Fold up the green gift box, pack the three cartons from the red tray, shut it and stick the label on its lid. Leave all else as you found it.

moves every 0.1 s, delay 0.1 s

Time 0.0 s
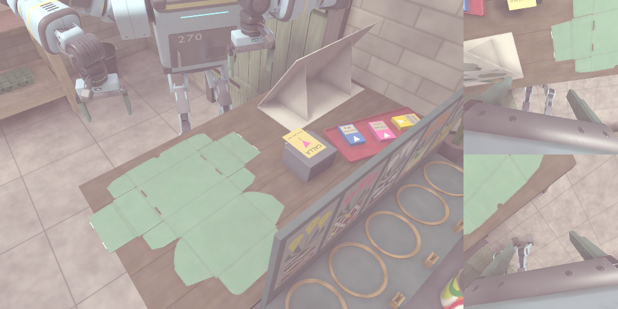C547 R405654434500600500404500473110e350576482 L515632461500600500404500472110e579588500

hold
R500497500 L500497500e499503498
R500490500e501488502 L500489500e499506496
R500481499499500500500e503477503 L500481500499500500500e498503496
R500474500e503472504 L500474500e496497497
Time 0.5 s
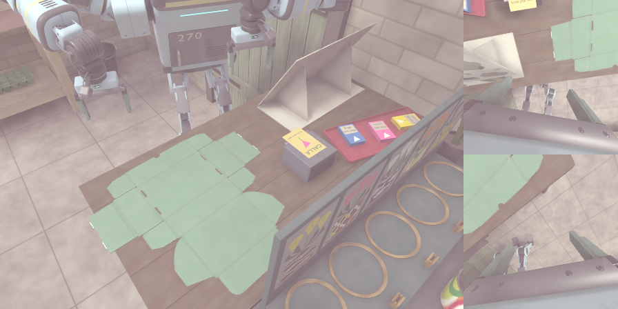C547 R405652434500600500404500473110e350574482 L515630461500600500404500472110e579589500

R500473501e502472504 L499473501e495492498
R500474500500500500500e503472503 L499474501e495488500
R500476499e503473503 L500477500e496486502
R500479500e503475502 L500480500e496486503
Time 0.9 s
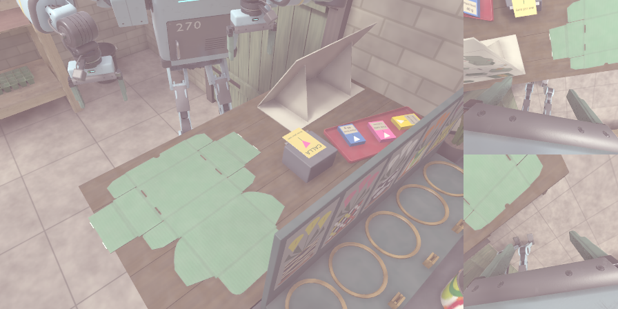C547 R405639434500600499404500473110e351562484 L515617461500600499404500472110e577586499

R500481501e504475502 L500481500e496486503
R501484500e505476501 L500484500e495488503
R500492500501500500500e506480498 L500492499e496493504
R500500500e504489496 L500500499501500500500e497500502
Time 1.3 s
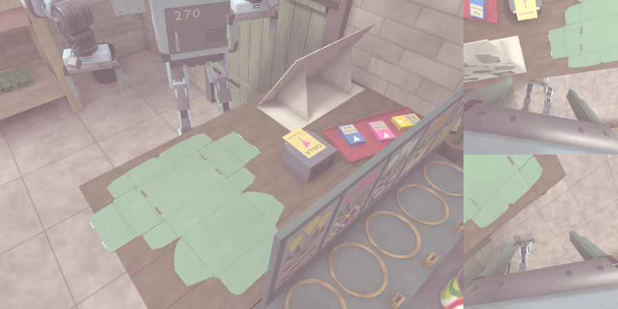C547 R405632434500600499404500473110e353551485 L515609461500600500404500472110e576580500

hold
hold
L500498500
hold
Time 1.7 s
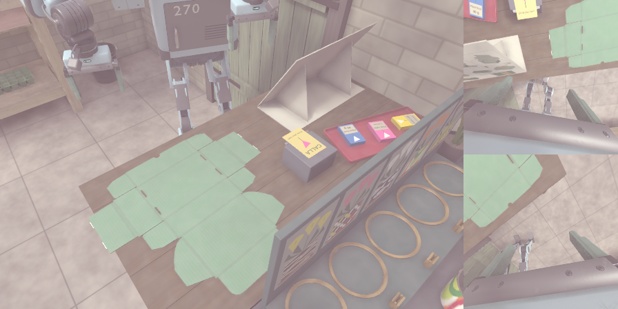C547 R405633434500600500404500473110e354548483 L515610460500600501404500472110e575580501

hold
R499499499
R496498499500501500500
R493497499500503500500
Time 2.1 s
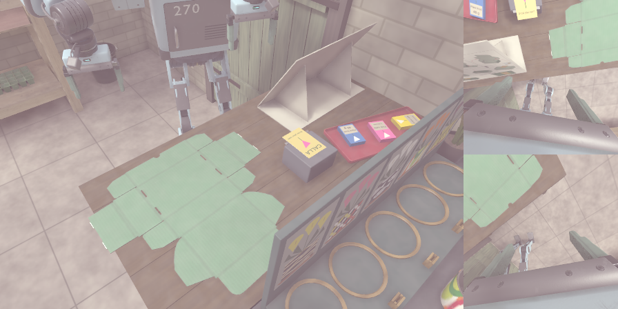C547 R405632434500600500404500473110e354548484 L515610461500600500404500472110e575580501

R490496498499504499500
R487494497499505499500
R484494497499506498500
R482493498499507498500
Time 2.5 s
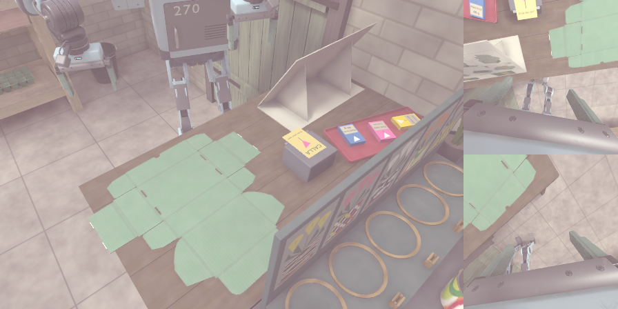C547 R401631433501600499402501478110e350549486 L515610461500600500404500472110e575580501

R479494499499509498500
R478494499500510497500e485507515
R478495499500510496500
R478496500500510496500
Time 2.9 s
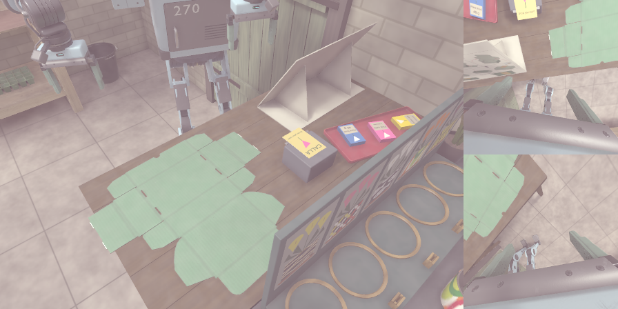C547 R391628433506600498400506492110e344553492 L515610461500600500404500472110e575580501

R478498502500510495500
R479500503501510494500
R482502503502510493500
R486504503502509493500
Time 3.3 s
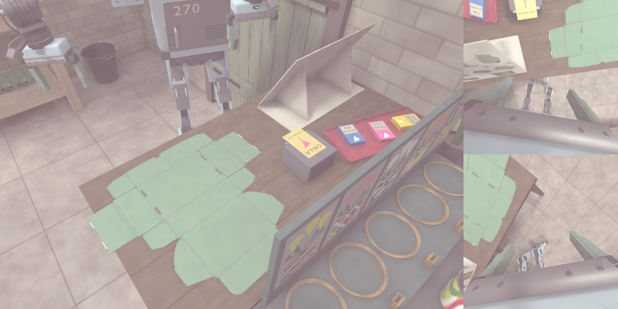C547 R382627434514599497401514508110e336561500 L515610461500600500404500472110e575580501

R490507504503509492500
R495509504504508491500
R500511503504506491500
R506512503504505490500e497536501
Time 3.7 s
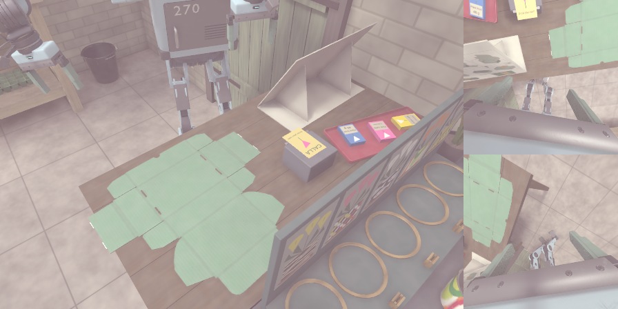C547 R379631435526597499406526520110e331574505 L515610461500600500404500472110e575580501

R512512502505504490500e499543499
R518512500505501490500e504540493
R524512499505499490500e507537488
R531506497505498491500e512536483
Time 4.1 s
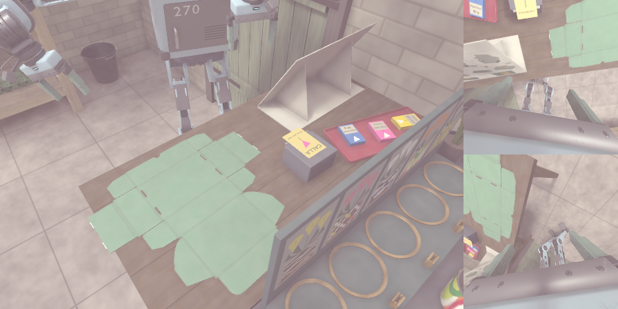C547 R385636436540591504411538526110e330590504 L515610461500600501404500472110e575581501

R535508497505496492500e516536480
R539509494504495493500e521533475
R542513489504494494500e526530471
R546519485503493496500e532528467
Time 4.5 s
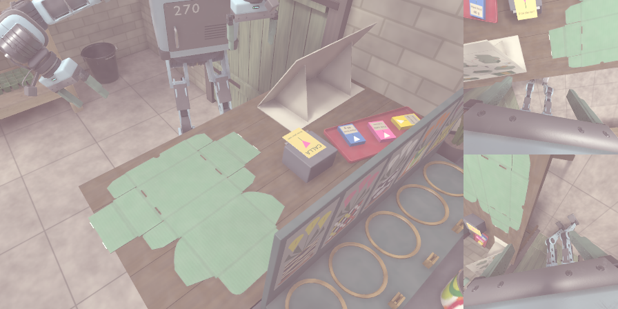C547 R401640433550586513415547523110e337605495 L515610461500600500404500472110e575580501

R547525482502493499500e536524466
R549527482501493502500e539520467
R550526484499492504500e541515468
R550523486498491505500e542510470
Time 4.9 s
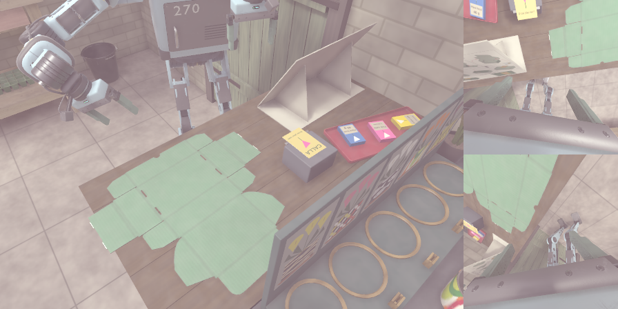C547 R421650426548585521413546515110e352616480 L515610461500600500404500472110e575580501

R550519487497491506500e543504471
R548515488495491507500e544500473
R546511490494491508500e543496476
R543508491494491509500e542492479
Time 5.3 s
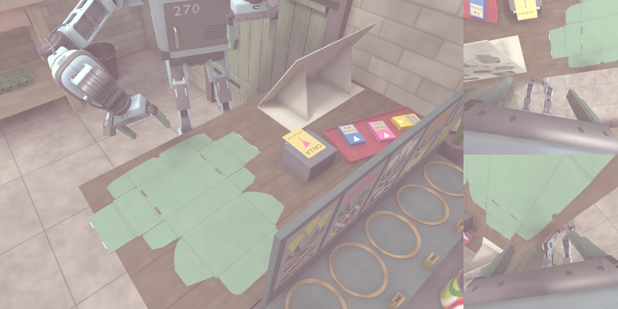C547 R442658420537590523407538500110e370618467 L515610461500600500404500472110e575580501

R539505492493491509500e541490481
R535502492492491509500e538489485
R532500493492492509500e535487487
R528498493492493509500e533487489
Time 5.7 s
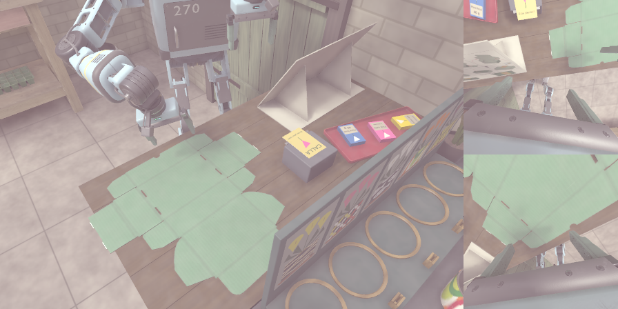C547 R459660416521596518404523484110e388614459 L515610461500600500404500472110e575580501

R525496493492494508500e530487492
R521495493492494507500e526487494
R518495494493495506500e522488496
R515495495494496506500e519490497
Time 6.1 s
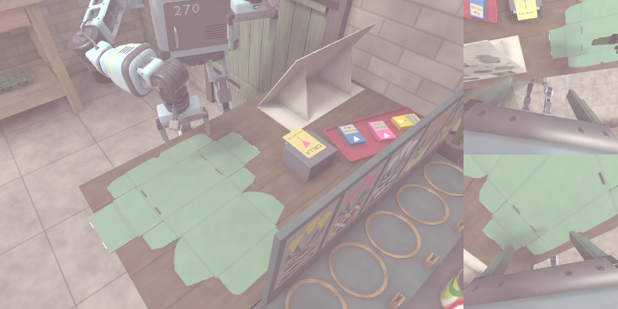C547 R469658413508599508404509473110e401608455 L515610461500600500404500472110e575580501

R512495495494497505500e516491498
R508496496496497504500
R506496497497498502500
R503499499
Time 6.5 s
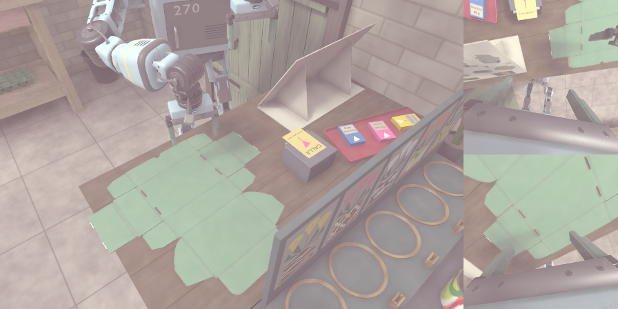C547 R473656411500600501405501468110e408604454 L515610461500600500404500472110e575580501

hold
hold
L492508502497493499460e501494501
L483516505494485499460e499486501
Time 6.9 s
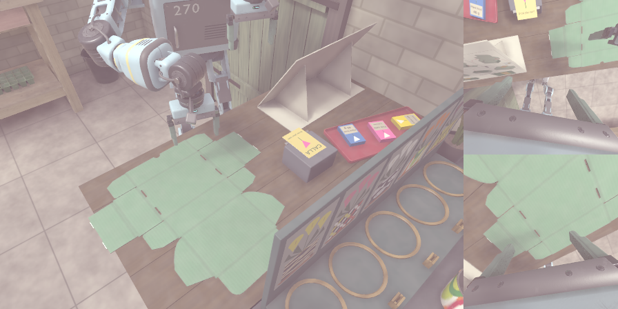C547 R474656411500600500405500468110e409604454 L514610461500600500404500471110e575580501

L479520506493482499460e497485500
L479519505493482499460e493493496
L479521505494483500471e490502493
L479520505493483501500
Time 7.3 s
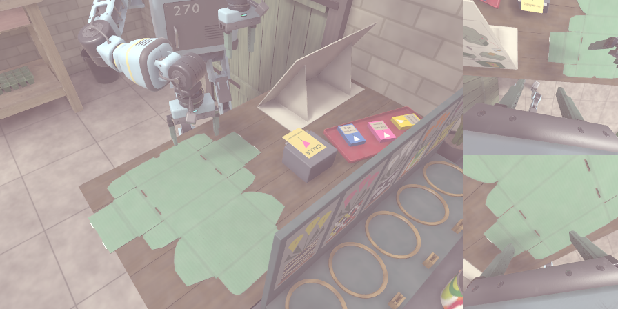C547 R474656411500600500405500468110e409604454 L506619463504599490415498447057e573575500

L480519506492482501500
L479520506493482501500
L479520505493483501500
L479520505492483502500
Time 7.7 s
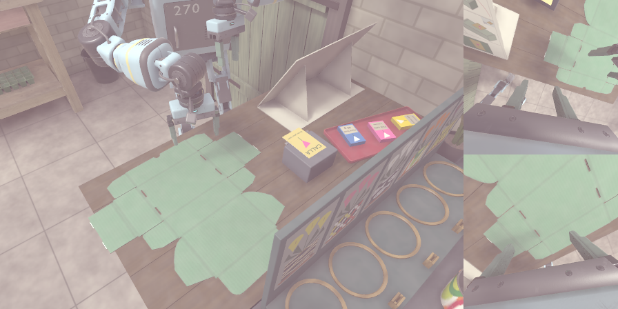C547 R474656411500600500405500468110e409604454 L497627465506598481432490427050e568578497

L480520506492483502500
L480519506492483503500
L479520506492483503500
L479520506492483503500
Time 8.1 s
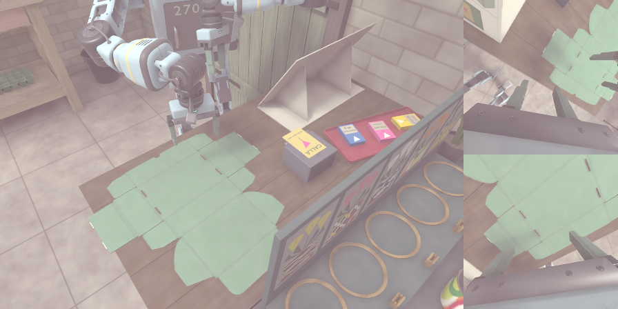C547 R474656411500600500405500468110e409604454 L488636468509595471453479415050e560582493

L480519505491483504500
L480520505491483504500
L480520505491483505500
L479520505491484505500
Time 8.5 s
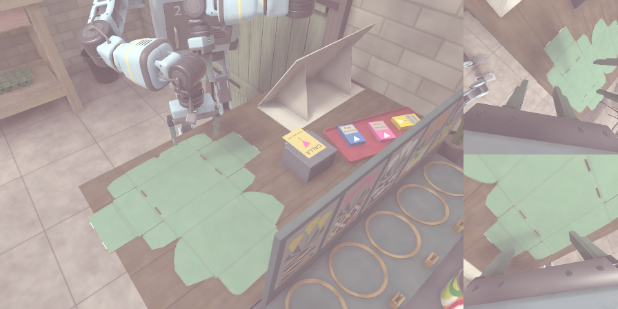C547 R474656411500600500405500468110e409604454 L479645470513592462477465409050e550587489

L479520505491484506500
L479520506491484506500
L480520506491485506500
L480519505491485506500
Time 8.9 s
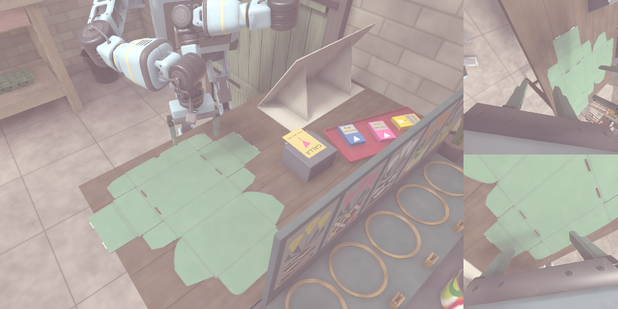C547 R474656411500600500405500468110e409604454 L470653473515587453502452412050e539595488

L479519505491485507500
L481518505491486507500
L488512504494492505500
hold
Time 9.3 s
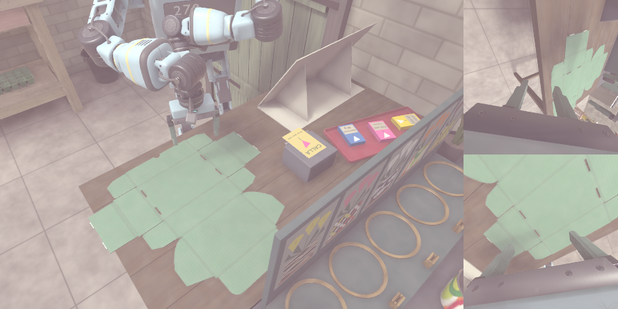C547 R474656411500600500405500468110e409604454 L462661475518582446524443422050e528604488

hold
L500500500500500500500
hold
L500500500
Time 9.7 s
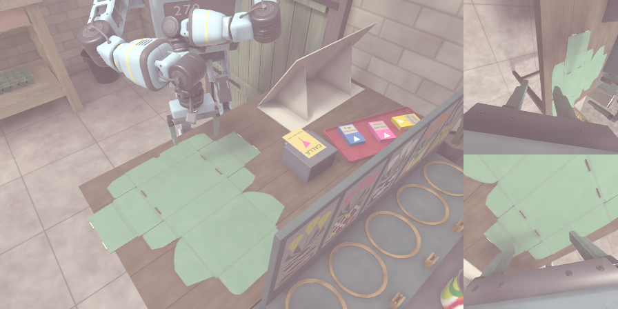C547 R474656411500600500405500468110e409604454 L462661475517582445525442422050e527605489

B500498501
B501494504
B502490507
B502486510
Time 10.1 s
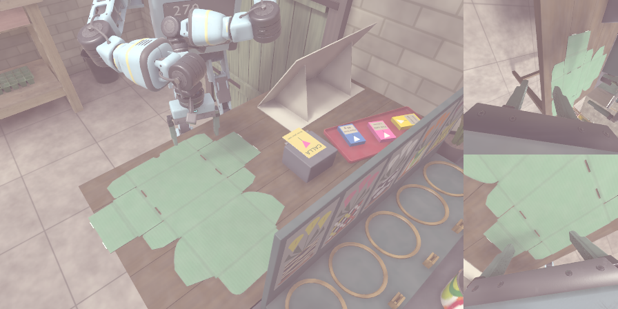C547 R474656411500600500405500468110e409604453 L461661475518582445526442423050e526605489

B502482513
B503478516
B504475518
B505472520
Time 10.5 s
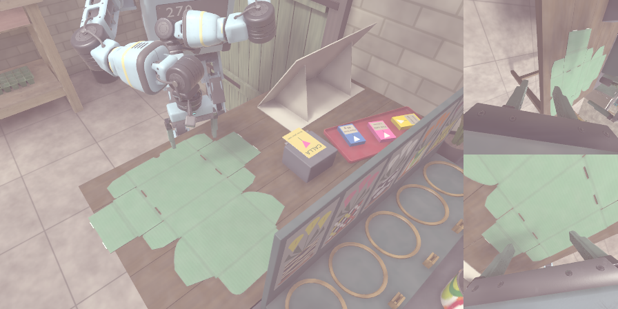C547 R472656408500600500407500464110e406604448 L457661471520582446529442424050e522605488

B505469521
B505466523
B505464525
B506463526
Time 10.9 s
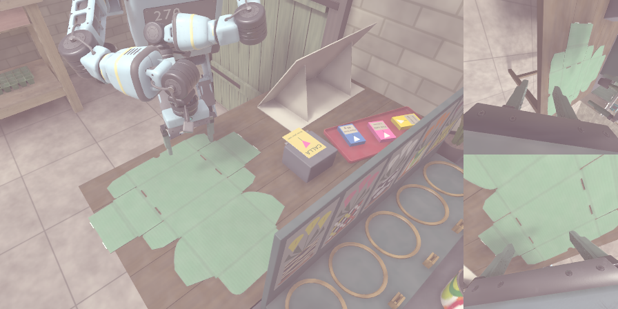C547 R470656402500600500409500458110e402604439 L451661465523582447534442426050e515605486

B506463527
B506462527
B506461527
B507462527
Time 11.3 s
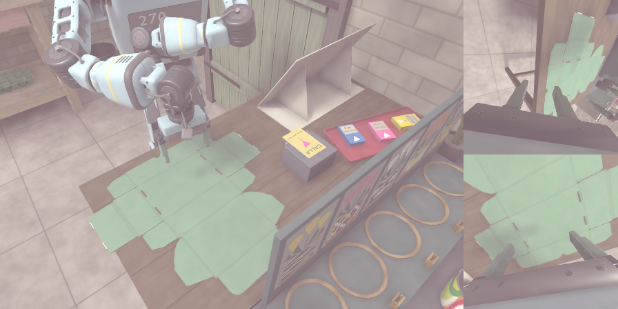C547 R468656396500600500413500451110e397604427 L444661457528582449540442429050e506605483

B506463527
B506464526
B505465524
B505467523
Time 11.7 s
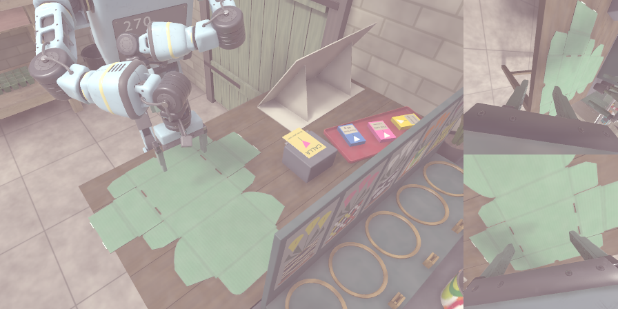C547 R467656390500600500417500444110e394604415 L438661448532582452545442432050e498605479

B505470521
B505473519
B504476517
B503479515
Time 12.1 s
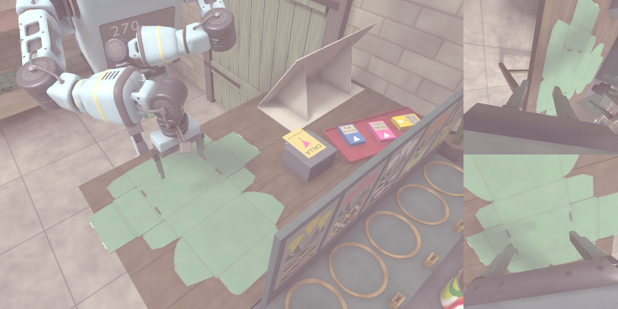C547 R466656385500600500420500439110e391604404 L434661442534582454549442435050e491605476

B502483512
B501487509
B501491506
B501495503
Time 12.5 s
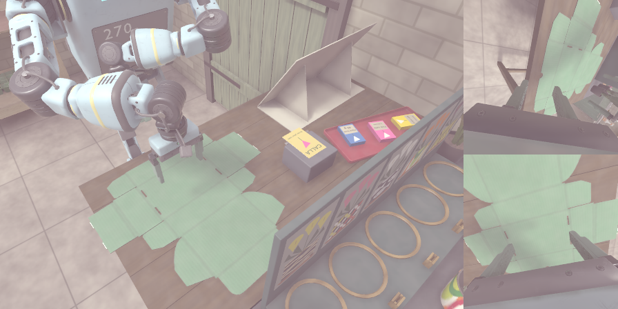C547 R466656382500600500423500436110e390604399 L432661437536582455551442437050e487605474

hold
hold
hold
R501516502500500500490 L500503501
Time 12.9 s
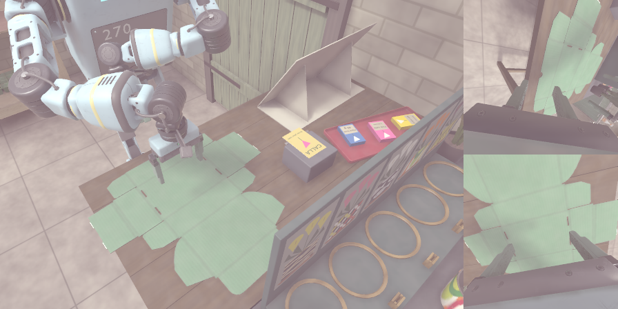C547 R466656381500600500423500436110e390604398 L432661437536582455552442437050e487605473

R501533503500499500500 L500507502
R501541503 L501509502
R502538503 L501507502
R502539504499499500500 L501507502
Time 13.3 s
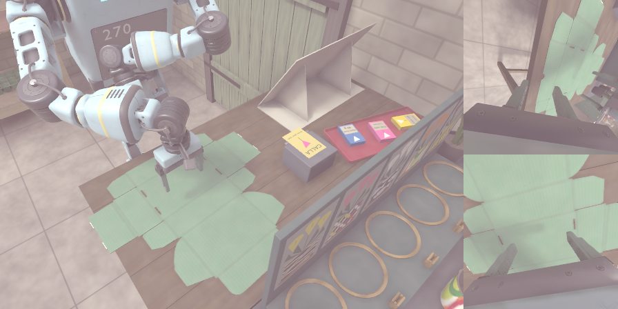C547 R466667382500600501424500435100e391610399 L432664437536582455552442437050e487606473

R502538504 L501508502
R501528502 L501508502
R500518500 L500508502
R500510499 L500508502500499500500
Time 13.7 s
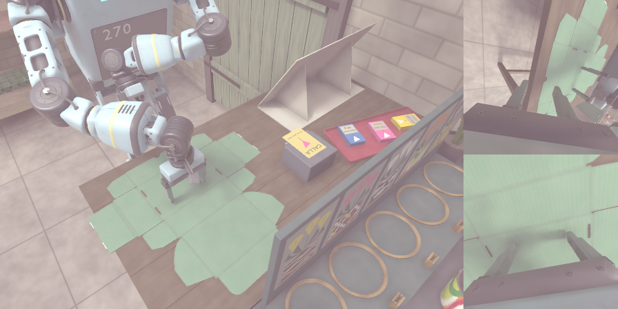C547 R467682384500600500424500435100e393617403 L432667438536582455552442437050e487608474

R498507502 L500508503
R492503511e489501495 L501508503
R484502520 L501508502
R479502525 L501508502
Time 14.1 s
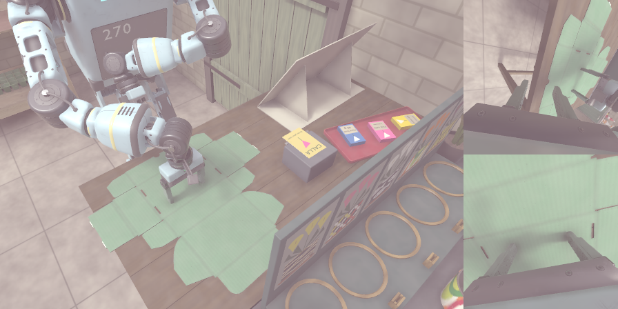C547 R465685387500600499424500435100e391618403 L432671439537582455552442437050e486610474

R477502526 L500508502
R477502527 L500508502
R478502527 L500508502
R479502526 L501508502
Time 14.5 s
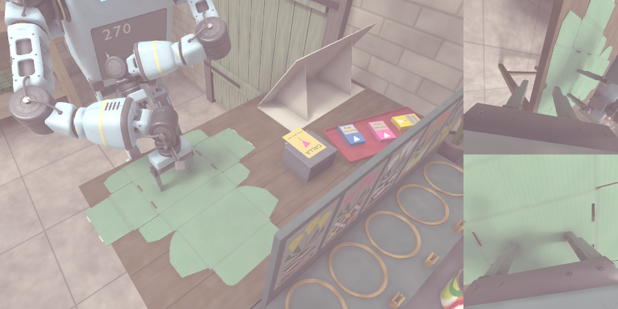C547 R456685398501600499424500435100e380621400 L432674440537582455552442437050e486612475

R480502524e483502497 L501507502
R487502515
R495502506
L500500500
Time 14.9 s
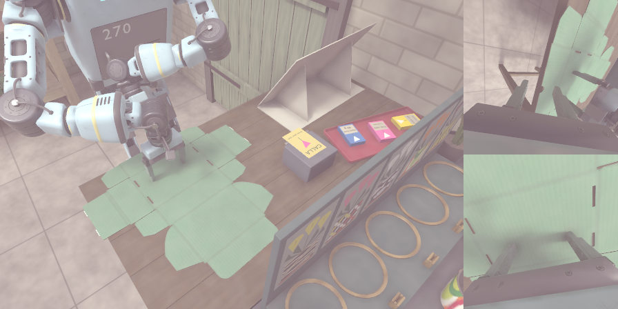C547 R450685405500600499424500435100e373622399 L433677441537582455552442437050e486613475

hold
R499501501
R495501509 L500500500501499500500
R490501517 L501500501
R487502521
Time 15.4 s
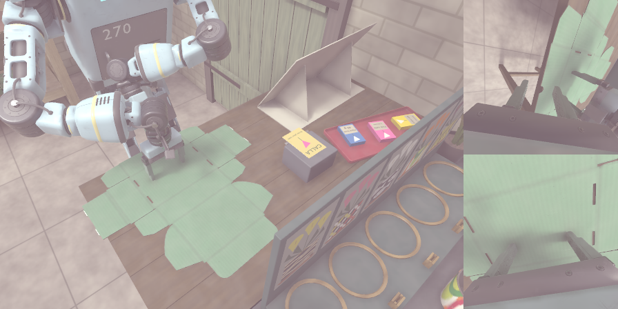C547 R449685406500600500424500435100e372622399 L433677441537582456552442437050e486613475

R487502520 L501500501
R492502513
hold
hold
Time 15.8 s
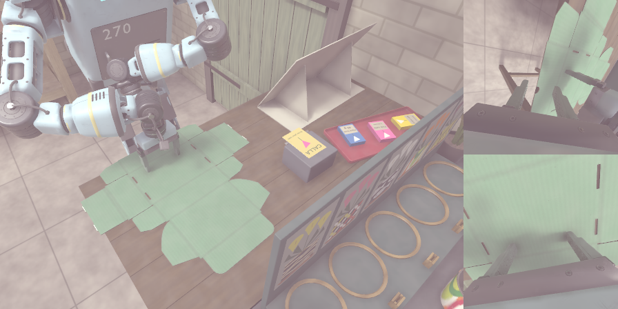C547 R444685415500600499424500435100e369624399 L433677441537582456553443437050e486613475

hold
R497488488
R494476474
R492479458
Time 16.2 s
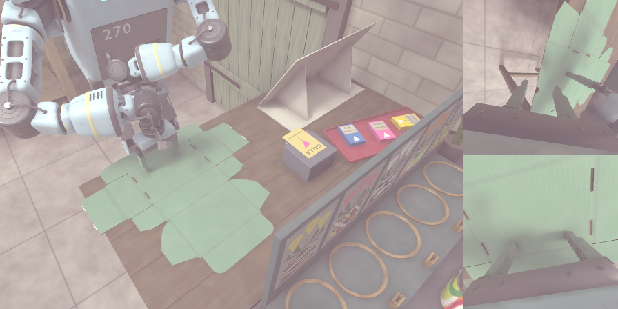C547 R443682412500600500424500435100e368623398 L433677441537582456553443437050e487613475

R489493450 L500500500
R488500446e487488494
R489502447500501500500 L501501499
R489508449 L503508495
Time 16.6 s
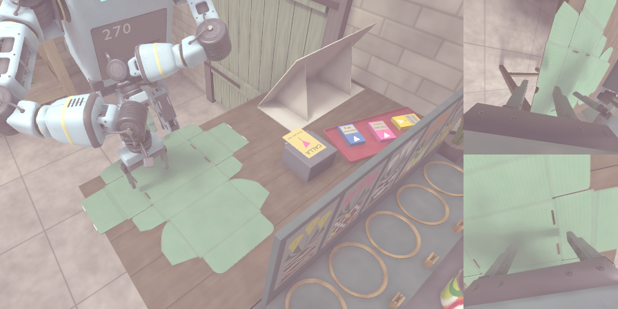C547 R438678391500600500424500435100e362617395 L433677441537582456553443437050e487613475

R490515455 L506515491
R493516473 L508517488
R498513491 L509516487
R501510500 L511512486
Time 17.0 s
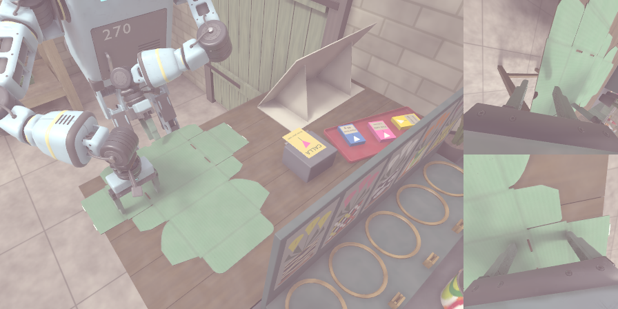C547 R434684376500600500424500435100e360616395 L436683437537582457553443437050e487615476

R501509501 L512505485
R500511500 L509494489
R500514500 L504484494
L504476494
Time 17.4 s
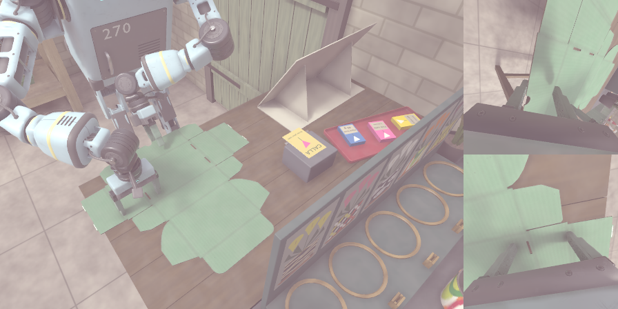C547 R434685376500600500424500436100e361617396 L439683433537582456553443437050e489614477

L507473491500500500497
L511473486501500501500
L515475481502500502500
R500514501 L517481479505500505500
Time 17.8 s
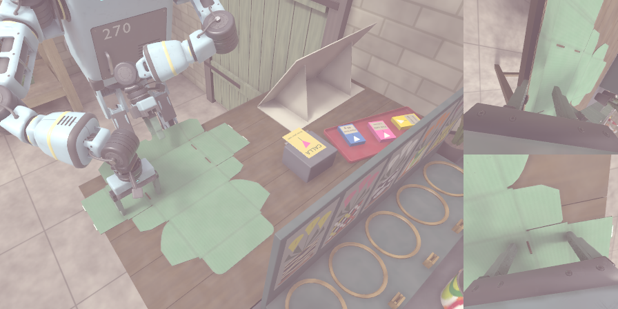C547 R435685376500600500423500436100e361617396 L442672430536583458553445436048e492608476

L518487477507500507496
L518494477508499507500
L519499477508499507500
L518505477508500508500
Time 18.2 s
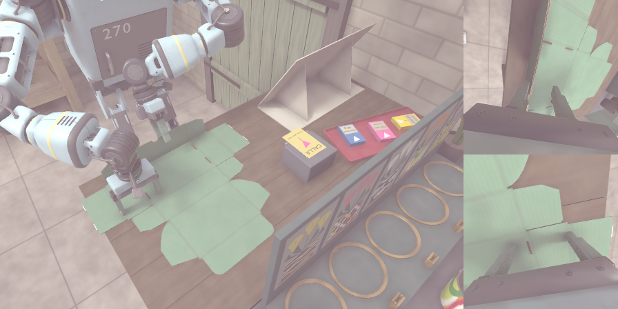C547 R435685376500600500423500436100e361617396 L448668423529590466558456431044e498604478

L518510478508500508496
L516515481508500507500
L514517484507500506500
L511518488506500505500
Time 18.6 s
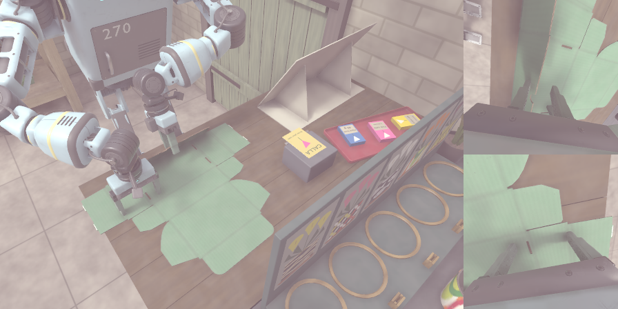C547 R435685376500600500423500436100e361617396 L455672414517596479562473426040e499605479

L508517491505500504500
L507518493504500503500
L507521493
hold
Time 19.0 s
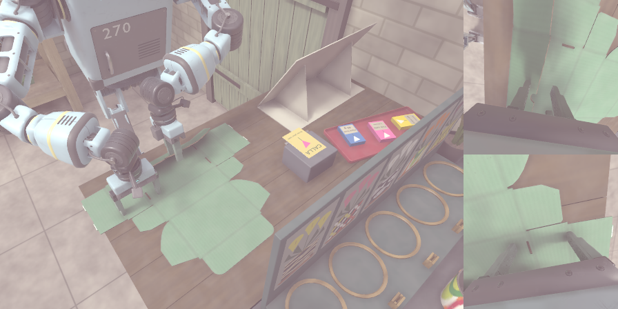C547 R435685376500600499423500436100e361617396 L457675412511598486563482424041e497607478

L505517495
hold
hold
hold
